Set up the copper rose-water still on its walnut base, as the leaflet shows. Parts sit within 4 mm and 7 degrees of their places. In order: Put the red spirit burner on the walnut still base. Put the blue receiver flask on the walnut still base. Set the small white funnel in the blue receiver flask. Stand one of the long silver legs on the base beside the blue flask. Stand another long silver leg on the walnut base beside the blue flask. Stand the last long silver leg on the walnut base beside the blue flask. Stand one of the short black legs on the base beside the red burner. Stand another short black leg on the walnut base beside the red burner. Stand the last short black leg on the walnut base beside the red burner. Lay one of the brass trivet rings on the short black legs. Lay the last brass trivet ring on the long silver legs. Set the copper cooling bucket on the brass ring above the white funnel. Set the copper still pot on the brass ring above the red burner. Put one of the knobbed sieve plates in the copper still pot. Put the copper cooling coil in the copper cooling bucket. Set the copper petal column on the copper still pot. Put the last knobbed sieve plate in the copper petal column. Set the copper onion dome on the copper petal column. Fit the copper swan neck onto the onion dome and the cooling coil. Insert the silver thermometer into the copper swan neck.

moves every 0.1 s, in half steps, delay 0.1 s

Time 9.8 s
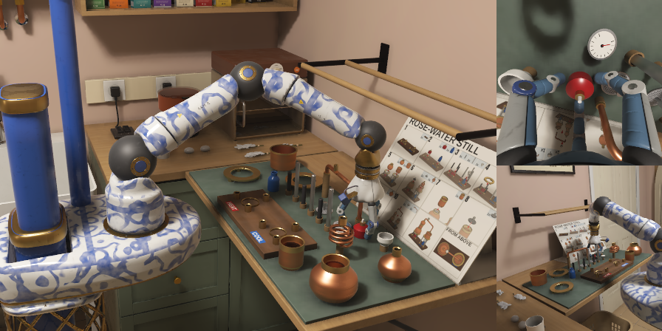C523 R579668555503600501477500597050t500468647i529517646m471517646e503580580

Rt500506500i496498500m504498500
Rt500506500i496498500m504498500
Rt500506500i496497500m504498500
Rt500503499i497498499m503498499
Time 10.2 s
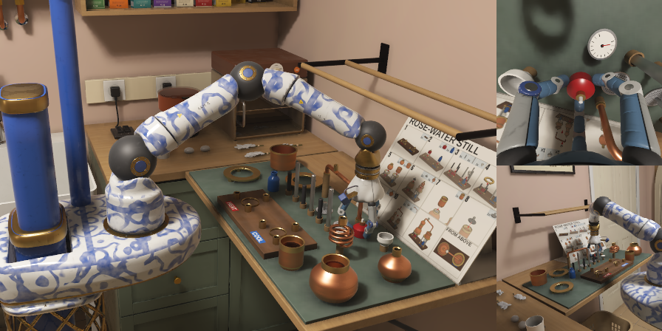C523 R579668555503600501477500597041t500474647i526516647m474515647e503580580

Rt500507496i491494496m509494496
Rt500512494i485491493m515490493
Rt500514494i483490493m516490493
Rt500513495i484491493
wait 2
R499486498
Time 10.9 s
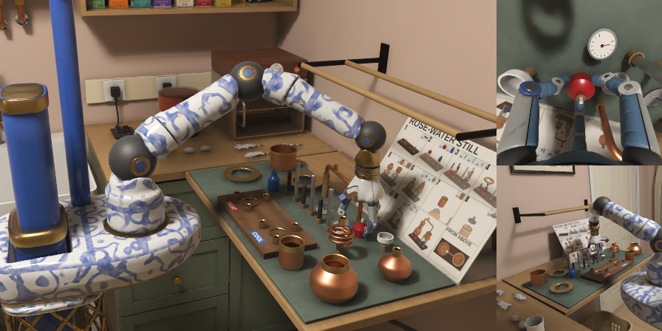C523 R579668555503600501477500597038t500476646i525515646m476514646e503580580

R495470493
R484454476500496500500
R469444461500494500500
R454436454501492502500
